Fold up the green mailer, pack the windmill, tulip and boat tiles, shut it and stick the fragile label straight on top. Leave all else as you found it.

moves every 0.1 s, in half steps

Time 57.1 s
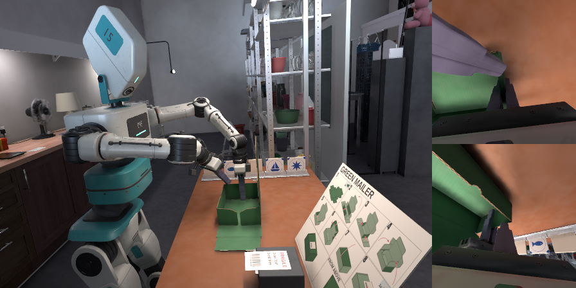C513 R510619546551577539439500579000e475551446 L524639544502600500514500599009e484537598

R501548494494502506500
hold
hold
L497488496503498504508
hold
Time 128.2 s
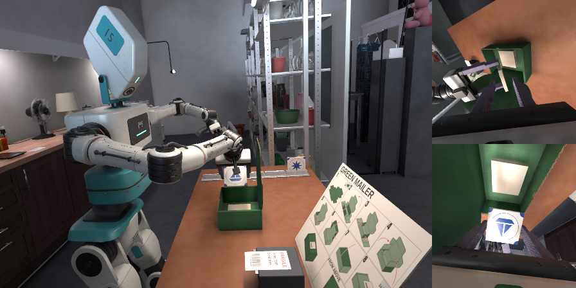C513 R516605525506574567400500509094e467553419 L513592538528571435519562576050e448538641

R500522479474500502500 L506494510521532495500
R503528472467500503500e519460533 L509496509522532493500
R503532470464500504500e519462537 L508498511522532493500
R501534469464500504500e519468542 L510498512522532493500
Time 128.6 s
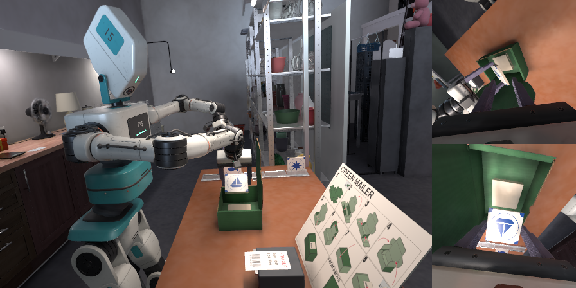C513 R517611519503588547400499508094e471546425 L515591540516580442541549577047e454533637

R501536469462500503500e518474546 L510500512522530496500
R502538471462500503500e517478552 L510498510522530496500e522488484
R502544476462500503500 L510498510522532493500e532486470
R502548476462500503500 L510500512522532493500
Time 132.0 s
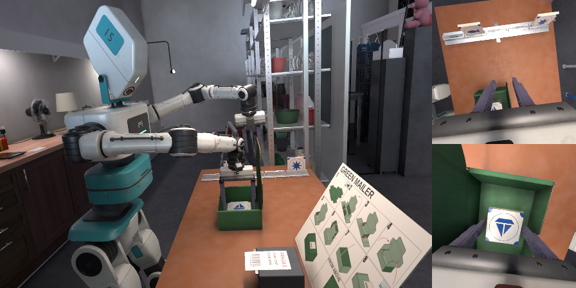C513 R517634509500600500400500509106e476546450 L540586554507598517599494491047e481519594

R500498500
R500488500
R500470500e500478496
R500442500e500462496
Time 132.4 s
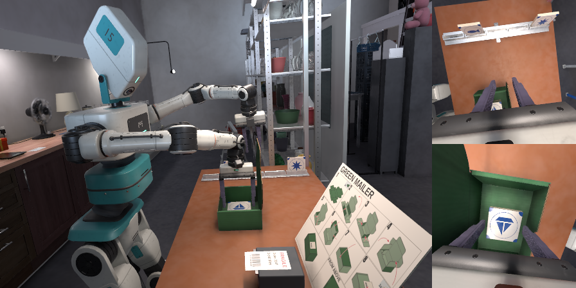C513 R517629509500600500400500509106e476544450 L540586554507598517599494491047e481519594

R498418495e499454488
R494410472497500501500e494446469
R493414446
R490426425495500502500
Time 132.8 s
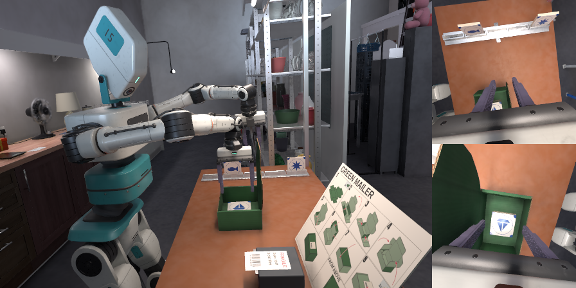C513 R516612503500600499400500509106e475533443 L540586554507598517599494491047e481519594

R488436412492498502500
R486442407492500502500e475462432
R487442405493500501500e471460435
R489442406495500502500
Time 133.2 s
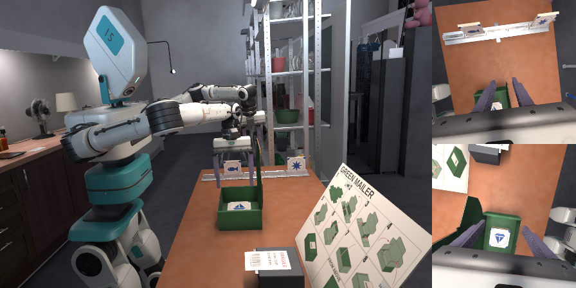C513 R513597481500600493400501508106e469525427 L540586554507598517599494491047e481519594

R493446412499500502500
R505460430513500498500
R516474452528500494460
R523484469535498494460
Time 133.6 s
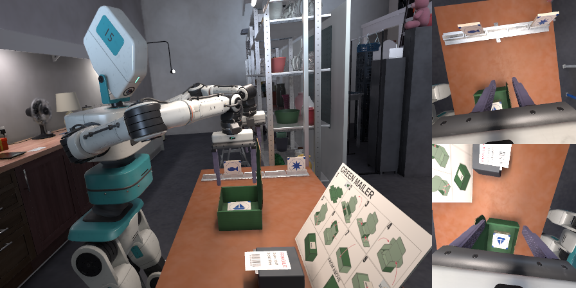C513 R515589467503600507400502508106e461524411 L540586554507598517599494491047e481519594

R527488478535498494460
R533490481535500494500e471522457
R542490481533500493460
R562498486521500495473
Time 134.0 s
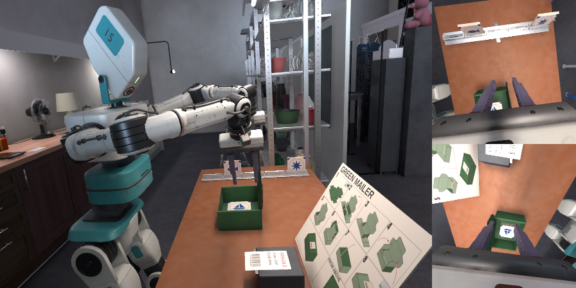C513 R522587463506595530400504508057e455529402 L540586554507598517599494491047e481519594

R575510495508500498500 L501500498
R553530510503500499500 L501510494
R523548517 L500518487
R507554517 L498526474
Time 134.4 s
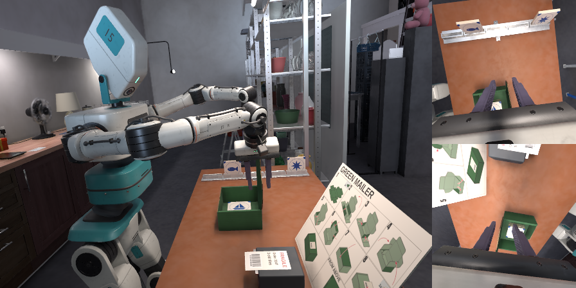C513 R533592464507594534400504508048e461534408 L540588552507598517599494491047e482520593

R502552517 L498530470
R504544514e504514505 L499528472
R503530511e503508504 L499522481
R501516507e503502504 L498512490
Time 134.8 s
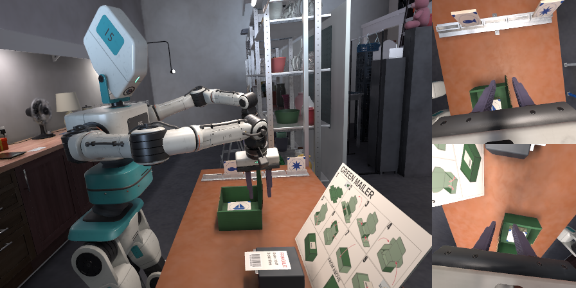C513 R533602467507594534400505508048e462538409 L540594546507598517599494491047e484523590

hold
R500498500
R498498499500500500460 L500498500500498500460
R498500499500500500460 L500500500500498500460
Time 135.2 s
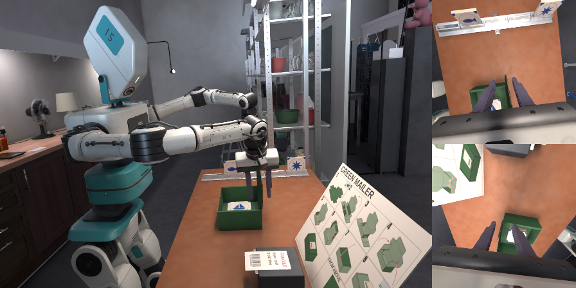C513 R533602467507594534400505508048e462537409 L540594546507598517600494492047e484523589

R500500500500500500460 L500500500500500500460
R500500500500500500460
R500500500500500500479 L500500500500500500460
hold
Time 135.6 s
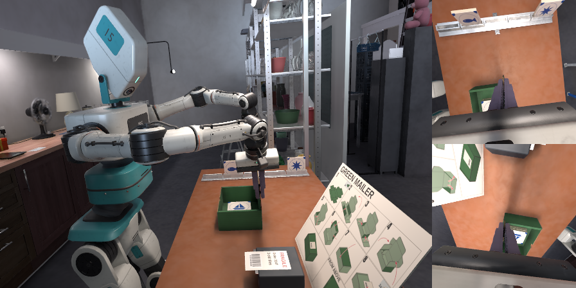C513 R533602467508594534400505508004e462537409 L540594546507598517600494492004e484523589

hold
hold
hold
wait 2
R497500501500508500500 L498500499498492499500
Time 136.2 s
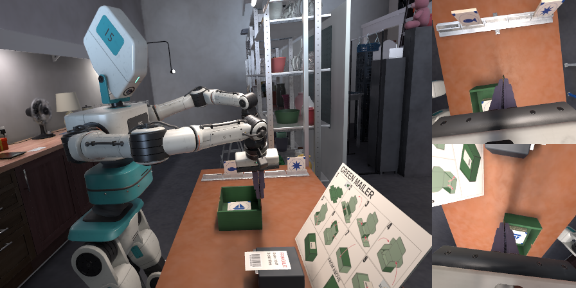C513 R533602467508594534401505509002e462538409 L540594546507598517600495493002e484523589

R492502502500518500500 L496500500498482499500
R487502502500526500500 L491500500498472499500
R484502505502534501500 L488500498498464499500e498496499
R481502506502536501500 L486500497498462499500e496490498
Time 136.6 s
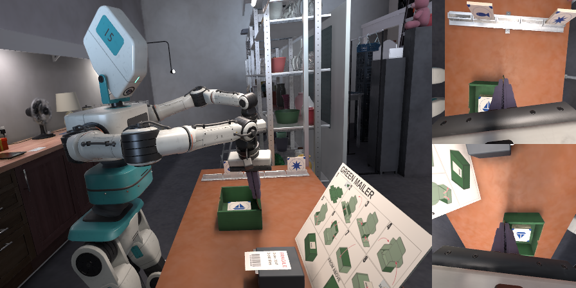C513 R530603468516593532405505532002e459537405 L537595546503598517599494514002e484523589

R482502508502536501500 L486500497497460501500
R484502509502538501500 L487500495497460501500
R483502511502538501500 L488500493498460499500
R484502512502538501500 L486500492498460499500
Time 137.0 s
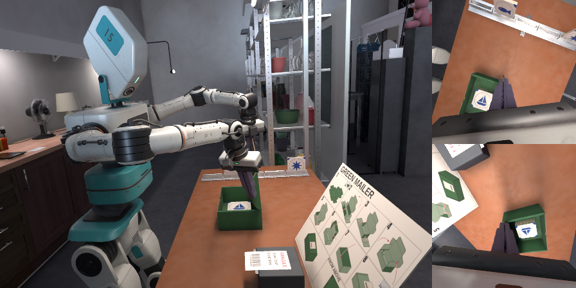C513 R527603469524593528416505555002e455535401 L534595545499599516592495539002e484522589

R484502512502536501500e495484497 L487500491497458501500
R486502513502536501500e497480501 L489500492497460501500
R488502514502538501500 L490500490498460499500
R489502517502538501500 L490500490498460499500
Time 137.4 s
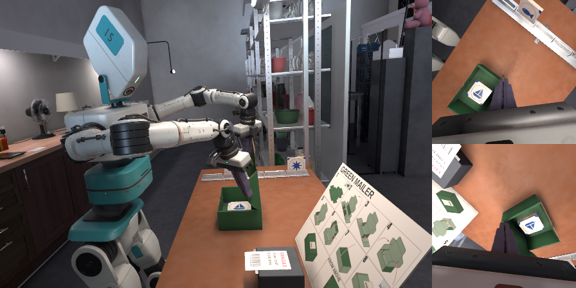C513 R524603472532592521439504579002e454531401 L531595543494599513574496567002e484522589

R491502518502536501500 L490500488497460501500
R491502518502536501500 L490500488497460501500e499494497
R492502519502538501500 L490500488498460499500
R492502519502538501500 L493500487498462499500
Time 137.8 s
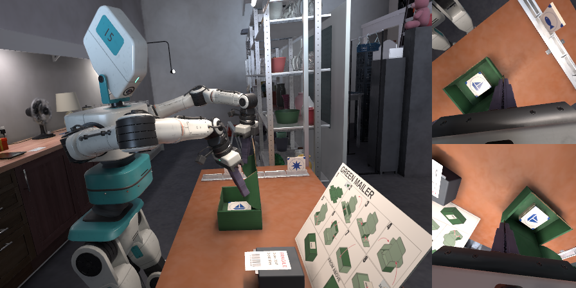C513 R522603476537592512464503593002e457529404 L529595540491599509551497586002e484522589

R494502520502536501500 L493500487498462499500
R494502520503536499500e520488531 L491502486496460498500
R494504520503536495500 L490502485496462495500
R493506521502536492500 L489504487496464491500
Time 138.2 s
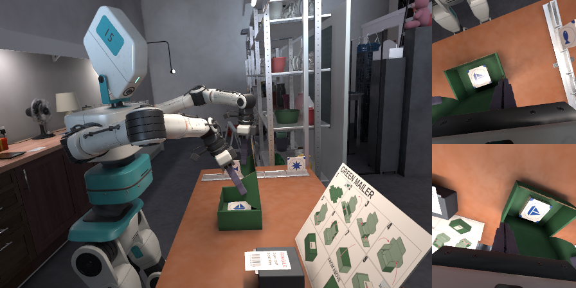C513 R520604480542591502492501600002e461527410 L527595537492600504525498597002e483522590

R491508520504534488500 L486506488495464488500e489484526
R491512518502530483500 L482510491494468481500
R488516514503524477500 L479514493494474474500
R485522510502514471500 L477520497494482469500
